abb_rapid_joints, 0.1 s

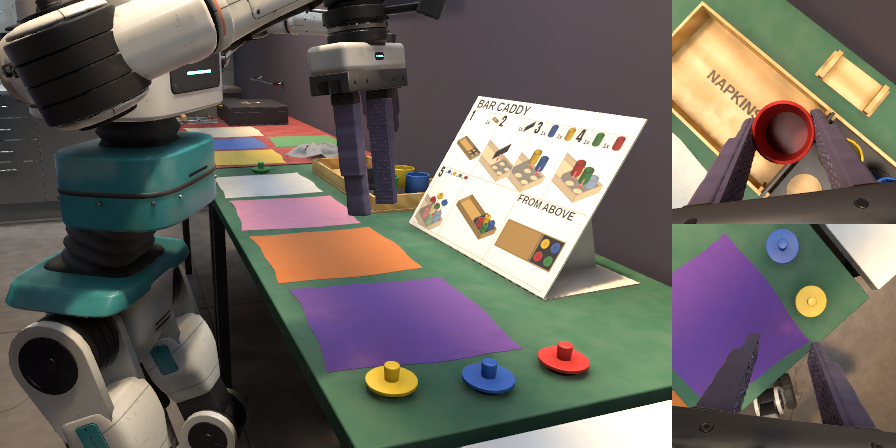R joints 90 55 -68 108 -91 109 -105, 455 -282 199, 13 -5 -99, -40 -92 0, 51. L joints -4 106 3 103 80 -86 92, 396 593 171, 10 42 -90, 97 -23 0, 55. Torso joints 362. Base. Camera 513 -923 361, -15 95 -29, 99 16 1
T_ROB_R: MoveAbsJ [90.4,54.8,-68.2,107.9,-90.9,108.9,-105.0], vmax, fine, tool0;
T_ROB_R: g_MoveTo 51.2;
T_ROB_L: MoveAbsJ [-3.5,106.3,3.0,103.5,80.3,-86.3,92.4], vmax, fine, tool0;
T_ROB_L: g_MoveTo 55.1;
Set_torso [361.6];
Set_base [0.0,0.0,0.0];

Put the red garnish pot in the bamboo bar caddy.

T_ROB_R: MoveAbsJ [90.4,54.9,-68.2,107.9,-90.9,108.8,-105.0], vmax, fine, tool0;
T_ROB_L: MoveAbsJ [-9.8,111.6,7.9,109.3,85.6,-86.8,104.9], vmax, fine, tool0;
T_ROB_L: g_MoveTo 50.0;
